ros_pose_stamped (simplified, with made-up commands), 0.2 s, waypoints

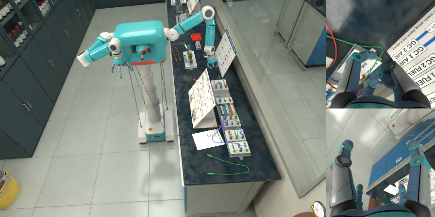R 401 -120 1290, 0 0 -100, 0 100 0, 126, tips 0 -73 123, 72 0 123, 0 72 123, -72 0 123. L 65 639 990, -5 27 -96, -100 2 6, 0, tips 0 -17 96, 20 0 123, 0 17 68, -20 0 123. Base. Camera 1650 225 2226, -67 -4 -74, 3 100 -8
right_pose: {position: {x: 0.4006, y: -0.1203, z: 1.2899}, orientation: {x: 0.000, y: -1.000, z: 0.000, w: 0.001}}
right_gripper: {position: 0.1261}
right_thumb: {thumb_x: 0.0000, thumb_y: -0.0726, thumb_z: 0.1232}
right_index: {index_x: 0.0724, index_y: 0.0000, index_z: 0.1233}
right_middle: {middle_x: 0.0000, middle_y: 0.0724, middle_z: 0.1233}
right_ring: {ring_x: -0.0724, ring_y: 0.0000, ring_z: 0.1233}
left_pose: {position: {x: 0.0646, y: 0.6388, z: 0.9898}, orientation: {x: -0.689, y: 0.712, z: 0.117, w: 0.077}}
left_gripper: {position: 0.0000}
left_thumb: {thumb_x: 0.0000, thumb_y: -0.0175, thumb_z: 0.0958}
left_index: {index_x: 0.0199, index_y: 0.0000, index_z: 0.1231}
left_middle: {middle_x: 0.0000, middle_y: 0.0167, middle_z: 0.0677}
left_ring: {ring_x: -0.0200, ring_y: 0.0000, ring_z: 0.1229}
base: {forward: 0.0000, left: 0.0000, turn_left: 0.000}

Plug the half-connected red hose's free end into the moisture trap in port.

right_pose: {position: {x: 0.4008, y: -0.1201, z: 1.2898}, orientation: {x: 0.000, y: -1.000, z: 0.000, w: 0.001}}
right_thumb: {thumb_x: 0.0000, thumb_y: -0.0725, thumb_z: 0.1232}
left_pose: {position: {x: 0.0487, y: 0.6304, z: 0.9800}, orientation: {x: -0.759, y: 0.623, z: 0.189, w: 0.018}}
left_thumb: {thumb_x: 0.0000, thumb_y: -0.0233, thumb_z: 0.0852}
left_index: {index_x: 0.0202, index_y: 0.0000, index_z: 0.1230}
left_middle: {middle_x: 0.0000, middle_y: 0.0175, middle_z: 0.0788}
left_ring: {ring_x: -0.0199, ring_y: 0.0000, ring_z: 0.1230}
